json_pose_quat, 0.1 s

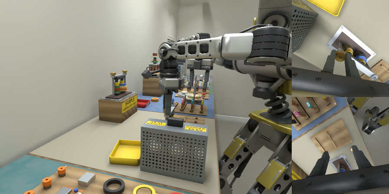R 285 -139 194, 0 0 -100, -68 73 0, 58. L 509 56 135, 0 0 -100, -10 -100 0, 24. Base. Camera 739 704 335, -22 -95 -22, -98 22 2
{"right": {"position": [0.285, -0.139, 0.194], "rotation": [0.001, -0.367, 0.930, 0.002], "gripper": 0.058}, "left": {"position": [0.509, 0.056, 0.135], "rotation": [0.002, 0.999, -0.050, -0.002], "gripper": 0.024}, "base": [0.000, 0.000, 0.000]}

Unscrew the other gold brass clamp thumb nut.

{"right": {"position": [0.285, -0.140, 0.195], "rotation": [0.001, -0.368, 0.930, 0.002]}, "left": {"position": [0.509, 0.055, 0.135], "rotation": [0.002, 0.982, 0.189, -0.001], "gripper": 0.000}}
